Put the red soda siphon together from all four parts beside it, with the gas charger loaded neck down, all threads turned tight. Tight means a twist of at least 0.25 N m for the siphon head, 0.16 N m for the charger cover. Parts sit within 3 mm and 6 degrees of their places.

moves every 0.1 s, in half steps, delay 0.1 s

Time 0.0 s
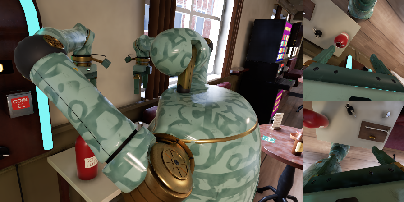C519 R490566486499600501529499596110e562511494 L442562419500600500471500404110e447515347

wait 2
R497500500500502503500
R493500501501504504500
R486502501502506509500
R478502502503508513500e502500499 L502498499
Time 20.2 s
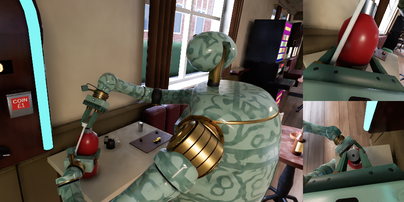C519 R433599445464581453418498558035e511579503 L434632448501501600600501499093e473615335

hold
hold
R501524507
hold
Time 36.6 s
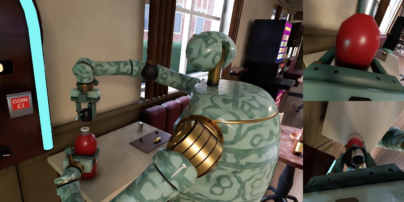C519 R433592453500600500600500500051e500540477 L433632448501500600600500499093e473615335

R501514469
R501520459
R500520464
R500522477
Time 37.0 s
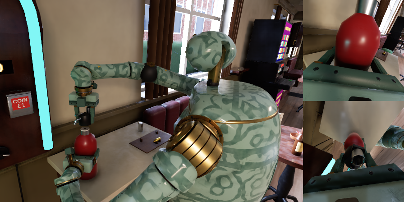C519 R433596446500600500600500499051e499542474 L433632448501500600600500499093e473615335

R501524489
R502522499
R500518500
R501514502
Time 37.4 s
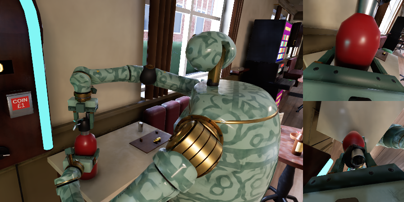C519 R433600445500600500600500499051e498544473 L433632448501500600600500499093e473615335

R500518500
R500518500
hold
hold
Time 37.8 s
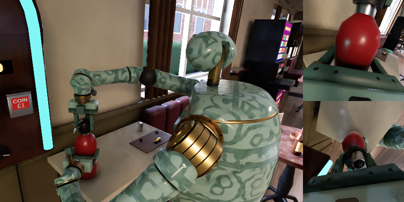C519 R432602445500600500600500499051e498546474 L433632448501500600600500499093e473615335

R502504499
hold
R502506499
hold
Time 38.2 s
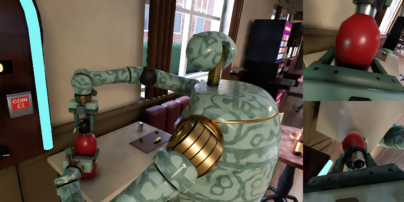C519 R433602445499600500600501499051e498546474 L433632448501500600600500499093e473615335

hold
R502506499502524499500
R502506499500552500500
R502504499500582500500
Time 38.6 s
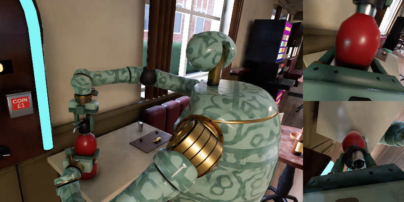C519 R433602445499600500598501482051e498546475 L433632448501500600600500499093e473615335

R502504499500604500500 L501500502500500500500
R500504497500614500500e496518498
R500504497500616500500
R500504500500616500500
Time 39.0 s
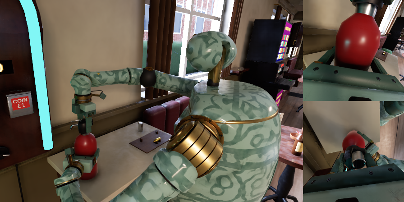C519 R433602445500600500567500426051e498547475 L433632448502500600600500498093e473615335

R500504500498616501500
R500504497500616503500
R500502497498616501500
R500502497498616501500
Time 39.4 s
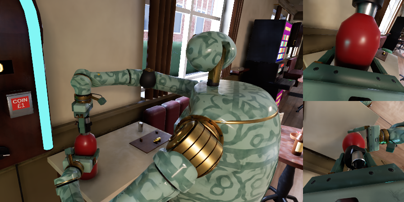C519 R433603445499600500491500400051e498549475 L433632448502500600600500498093e473615335

R499502498498618501500
R499502498498618501500
R500502497498614501500
R500502497498614501500
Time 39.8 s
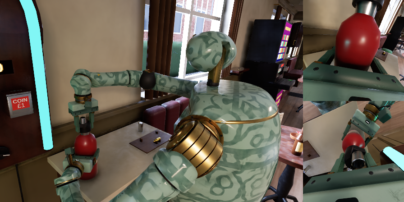C519 R433603445500600500415500448051e498551475 L433632448501500600600500499093e473615335

R500502497498616501500
R500502497498616501500
R500500497498616501500
R500500497498614501500
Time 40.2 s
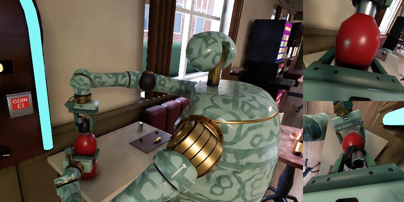C519 R432603445500600501404500527051e497552475 L433632448502500600600500498093e473615335

R500500497500616503500
R500500497500614503500
R498500497498610504500
R499500498497588502500e498518501
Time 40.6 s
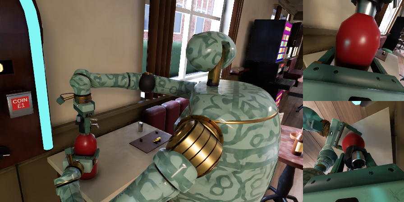C519 R432603445500600501453499588051e497554475 L433632448502500600600500498093e473615335

R500502497498562501500
R500502497498534501500
hold
hold
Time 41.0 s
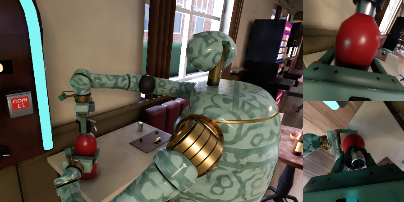C519 R433603445500600500480500598051e497556475 L433632448501500600600500499093e473615335

hold
R499502498501500502533
hold
hold
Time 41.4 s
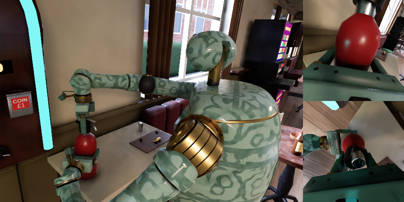C519 R432603445500600500480500598069e497556475 L433632448501500600600500499093e473615335

hold
R501486502 L500500500
R503462500500496500500
R503434500500490500500
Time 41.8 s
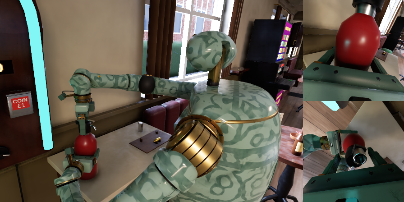C519 R432601445500600500480500598084e497555474 L433632448501500600600500499093e473615335

R503416500500482500500
R501424502502458499500
R500456500500420497500
R500486500500392497500
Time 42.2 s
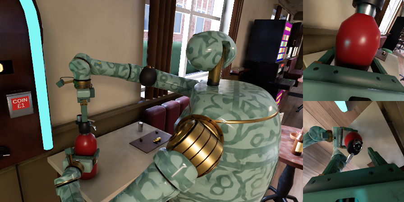C519 R433586445500600500458499591084e498546472 L433632448502500600600500498093e473615335

R500496500500384497500
R501496502500380497500
R500496500500380497500
R500498500502382499500
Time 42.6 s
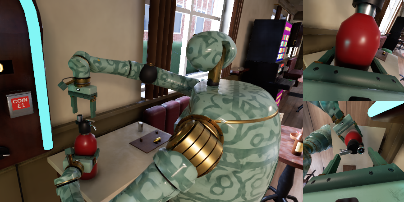C519 R433585444500600500404500530084e498542470 L433632448502500600600500498093e473615335

R502496499500382500500
R501496502499380498500
R501496502500382497500
R500498500500382497500
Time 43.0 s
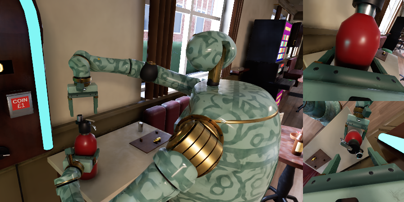C519 R433584444500600500421500439084e499540470 L433632448502500600600500498093e473615335

R500498500500380497500
R500498500500380497500
R502498499499380498500
R500500500499384498500e500504503
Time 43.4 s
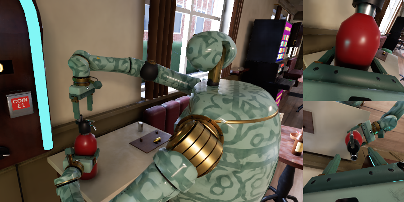C519 R433584444500600500495500400084e499538469 L433632448502500600600500498093e473615335

R501502502499382498500
R500504500500382497500
R500502500502382499500
R500502500500382500500
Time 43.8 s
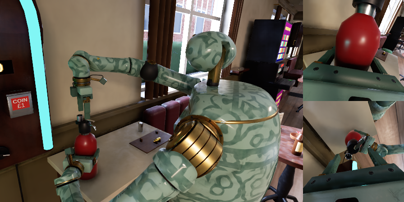C519 R432585444500600501572500430084e499538469 L433632448501500600600500499093e473615335

R501502502499382498500
R501502502500382497500
R502504499500382497500
R502512499500384497500
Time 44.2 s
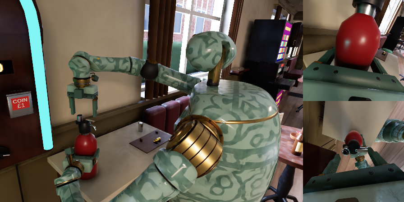C519 R433585444500600500600500498084e500538470 L433632448501500600600500499093e473615335

R501524502500382497500
R501546502500386497500
R500570500499394498500
R502574499499412498500
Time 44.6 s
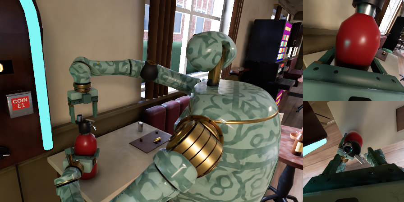C519 R433593444500600501569500572084e499539471 L433632448501500600600500499093e473615335

R502554499499438498500
R500532500500464500460
R500514500500484500460
R501502502500496500480
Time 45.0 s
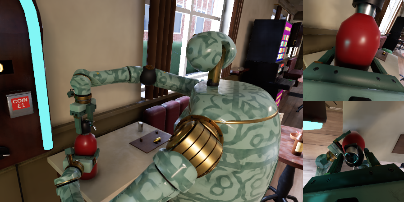C519 R433603445500600500536500593052e498545474 L433632448501500600600500499093e473615335

R502500499
R502500499500516500500
R500500497500542500500
R502500499500572500500
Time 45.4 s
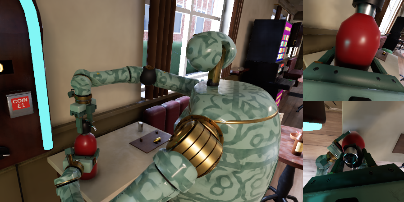C519 R433603445500600500547500588052e498545474 L433632448501500600600500499093e473615335

R502500499501598502500
R500500500500614503500e499510506
R500500500500618503500
R500500500500620503500
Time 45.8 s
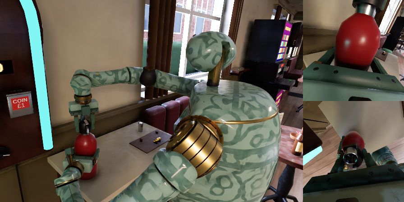C519 R433603445500600500591500542052e498546474 L433632448501500600600500499093e473615335

R499500498500620503500
R499500498501618504500
R500500500501618504500
R500500500502618503500
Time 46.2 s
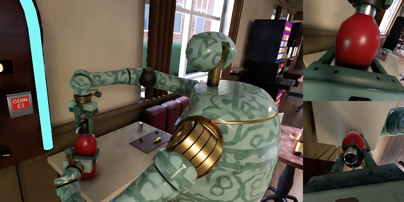C519 R433603444501600499586499449052e498548474 L434632448502500600600500498093e473615335

R500500500502618503500
R500500500502620503500e498514504
R500500500502618503500
R500500500502618503500
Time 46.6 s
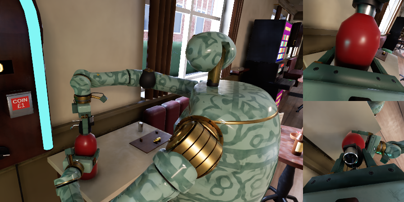C519 R433603444501600499518499402052e498550475 L434632448502500600600500498093e473615335

R500500500502620503500
R500500500504620502500
R500500500504620502500
R500500500504618502500
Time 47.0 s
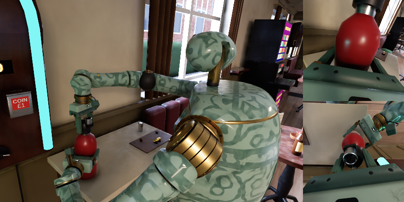C519 R433603444500600499445499416052e498551475 L433632448502499600600500498093e473615335

R502500499501618502500
R502500499501618502500
R502498499501616502500
R502498499501602502500
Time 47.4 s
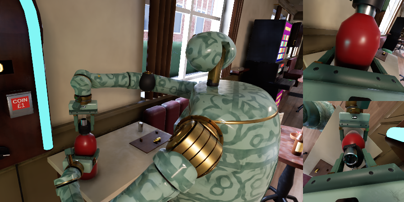C519 R433603445500600500401500485052e497553476 L433632448502500600600500498093e473615335

R502498499500582500500
R502498499500550500500
R500498497500522500500
R500498497
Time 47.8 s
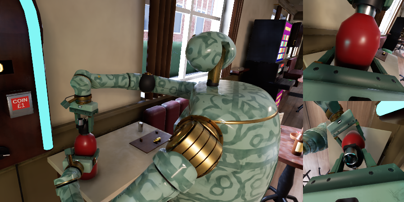C519 R433603445500600500407500536052e497554476 L433632448502500600600500498093e473615335

hold
hold
R502498499500500500532
hold
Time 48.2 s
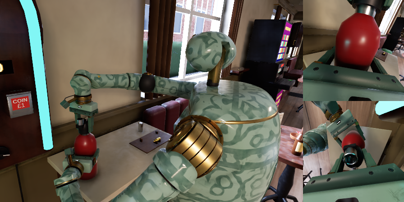C519 R433603445500600500407500536054e497554475 L433632448501500600600500499093e473615335

hold
hold
R500490500500490500500
R500474500500472500500
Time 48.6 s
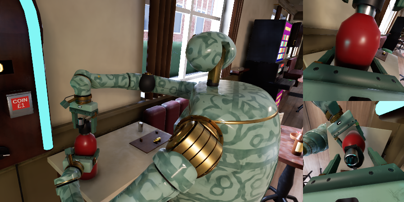C519 R433603445500600500406500534084e497554475 L433632448501500600600500499093e473615335

R500450500502446499500
R501424502502420499500
R500422500502400499500
R501442502500386497500
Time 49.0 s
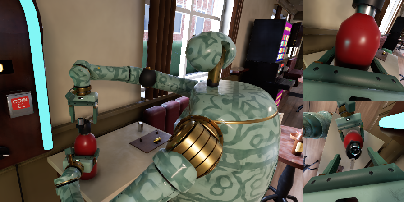C519 R432589445500600500402500482084e498544472 L433632448501500600600500499093e473615335

R502470499500380497500
R500484500500380497500
R500492500500378497500e501496494
R501496502500380497500
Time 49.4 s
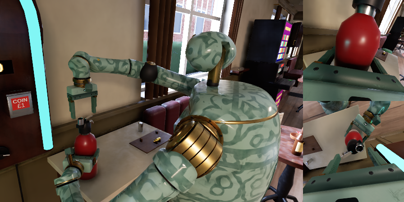C519 R433585444500600500441501419084e499540470 L433632448501500600600500499093e473615335

R501500502499380498500
R500500500499378498500
R500502500500380497500
R502506499500380497500
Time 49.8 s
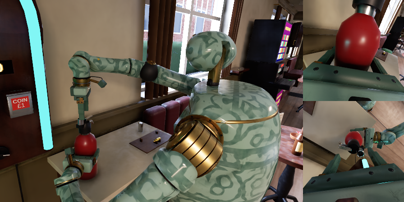C519 R433585444500600500533500406084e499539470 L433632448502500600600500498093e473615335

R500520500499378498500
R501540502499378498500
R501558502500382497500
R500568500499386498500
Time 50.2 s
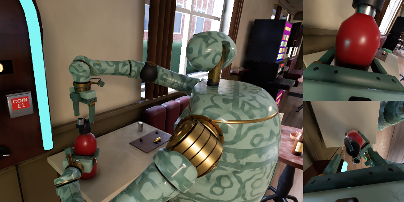C519 R433591445500600500589500455084e499540471 L433632448501500600600500499093e473615335

R502564499499402498500
R502546499500428500500
R500524500500460500460
R500510500500484500500
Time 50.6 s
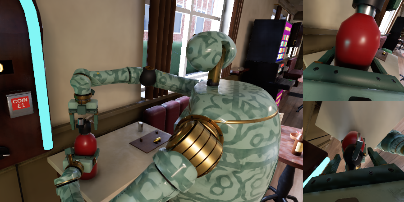C519 R433603444500600500599500516083e498546474 L433632448501500600600500499093e473615335

R501502502500496500500
hold
R500500500500516500500
R500500500500542500500
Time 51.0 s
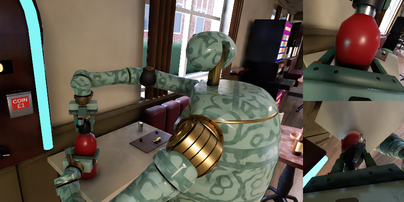C519 R433603444500600500599500516051e498547474 L433632448501500600600500499093e473615335

R502500499500570500490e500512503
R502500499500596503500
R502500499500614503500
R500500500500620503500
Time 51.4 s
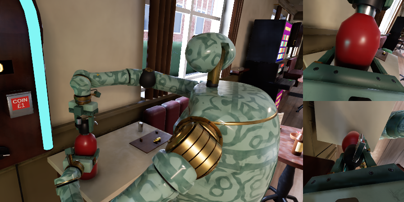C519 R433603444501600500593500464051e498548474 L433632448502500600600500498093e472616335

R500500500500620503500
R500500500501618504500
R502500499501618504500
R502500499502618503500
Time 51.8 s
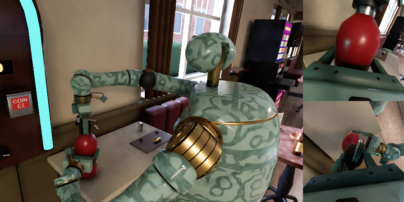C519 R433603445500600499523499403051e498550475 L434632448502500600600500498093e473616335

R502500499501618502500
R500500497501620502500
R502500499501618502500e496514498
R502500499501618502500
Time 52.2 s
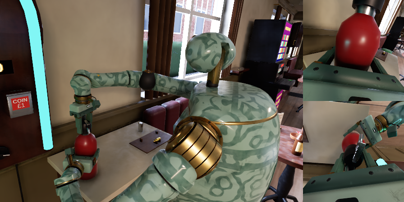C519 R432603445500600499441500419051e497552475 L434632448502499600600500498093e473616335

R502500499501618502500
R500500497501620502500
R500500497501618502500
R500498497501620502500
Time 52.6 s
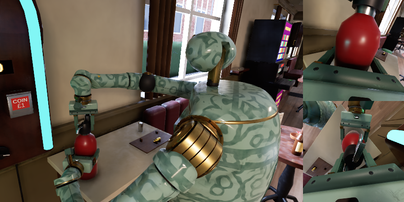C519 R433604445500600500400500491051e497554475 L433632448502499600600500498093e473615335

R500498497501620502500
R500498497501618502500
R500498497500618503500
R500498497500616503500e499518498
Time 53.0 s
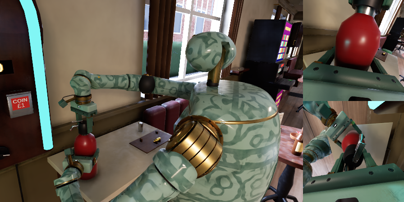C519 R433604445501600500428500569051e497556475 L433632448501499600600499499093e473615335

R500498497500604503500
R498498497501580502500
R499498498501550502500
R499498498501522502500
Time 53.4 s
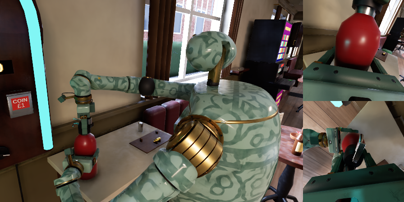C519 R433604445501600500479500598051e497558475 L433632448501499600600499499093e473615335

hold
hold
hold
R499498498501498502533
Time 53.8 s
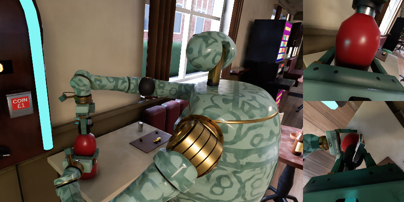C519 R433604445501600500481500598051e497559475 L433632448501499600600499499093e473615335

hold
hold
hold
R502484499
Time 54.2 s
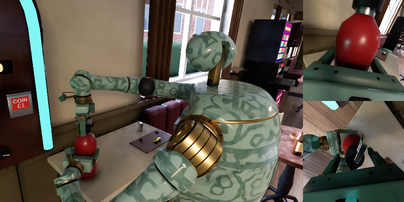C519 R433604445500600500481500598084e497558475 L433632448501500600600500499093e473615335

R502462499500496500500
R500436500500490500500
R501416502500482500500
R501424502502458499500
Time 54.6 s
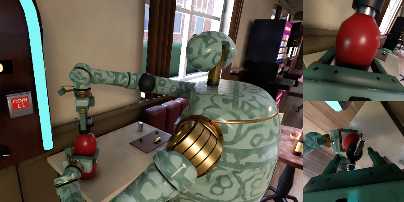C519 R433592445500600500474500597084e497550473 L433632448501500600600500499093e473615335

R502458499502420499500
R502486499500394497500
R501494502500382497500
R500496500500380497500
